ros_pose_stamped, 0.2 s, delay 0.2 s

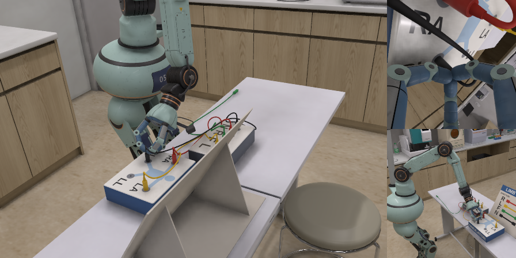R 333 -471 819, -6 -76 -65, -7 -64 76, 1, tips 0 -8 130, 9 3 133, -8 3 133. Base. Camera 967 -1181 1417, -48 73 -49, 85 52 -6
pose: {position: {x: 0.3333, y: -0.4708, z: 0.8188}, orientation: {x: 0.906, y: -0.046, z: -0.011, w: 0.420}}
gripper: {position: 0.0013}
thumb: {thumb_x: 0.0000, thumb_y: -0.0078, thumb_z: 0.1300}
index: {index_x: 0.0090, index_y: 0.0032, index_z: 0.1334}
middle: {middle_x: -0.0080, middle_y: 0.0032, middle_z: 0.1333}
base: {forward: 0.0000, left: 0.0000, turn_left: 0.000}

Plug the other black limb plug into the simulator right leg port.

pose: {position: {x: 0.3340, y: -0.4604, z: 0.8380}, orientation: {x: 0.906, y: -0.046, z: -0.011, w: 0.420}}
gripper: {position: 0.0214}
thumb: {thumb_x: 0.0000, thumb_y: -0.0174, thumb_z: 0.1320}
index: {index_x: 0.0161, index_y: 0.0094, index_z: 0.1327}
middle: {middle_x: -0.0158, middle_y: 0.0095, middle_z: 0.1325}
